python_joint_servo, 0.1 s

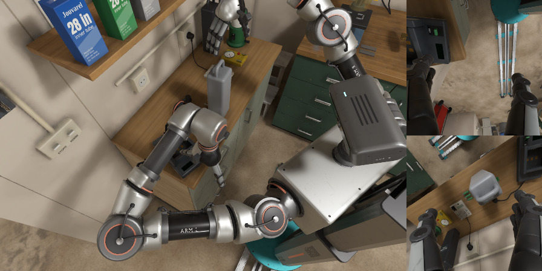R joints 134 -7 -123 27 -36 116 125, 556 8 1280, -3 1 -100, 3 100 1, 126, tips 0 -74 145, 23 72 147, 0 72 147, -23 72 147. L joints 118 66 -85 132 -62 110 -103, 298 301 1055, -1 10 -99, -99 -12 0, 126, tips 0 76 145, 23 -74 147, 0 -74 147, -23 -103 129. Torso joints 590. Base. Camera 30 458 1761, 46 -27 -85, -57 -82 -5
right.servo_j([2.346, -0.121, -2.141, 0.469, -0.624, 2.018, 2.181])
right.gripper.move(0.126)
right.move_thumb(0.000, -0.074, 0.145)
right.move_index(0.023, 0.072, 0.147)
right.move_middle(0.000, 0.072, 0.147)
right.move_ring(-0.023, 0.072, 0.147)
left.servo_j([2.053, 1.146, -1.484, 2.302, -1.087, 1.914, -1.796])
left.gripper.move(0.126)
left.move_thumb(0.000, 0.076, 0.145)
left.move_index(0.023, -0.074, 0.147)
left.move_middle(0.000, -0.074, 0.147)
left.move_ring(-0.023, -0.103, 0.129)
torso.move(0.590)
base.move(0.000, 0.000, 0.000)

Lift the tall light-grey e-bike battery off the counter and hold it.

right.servo_j([2.333, -0.044, -2.182, 0.561, -0.516, 2.009, 2.313])
right.gripper.move(0.121)
right.move_thumb(0.000, -0.070, 0.145)
right.move_index(0.023, 0.069, 0.147)
right.move_middle(0.000, 0.069, 0.147)
right.move_ring(-0.023, 0.069, 0.147)
left.servo_j([2.053, 1.144, -1.484, 2.302, -1.086, 1.914, -1.795])
left.move_ring(-0.023, -0.102, 0.129)
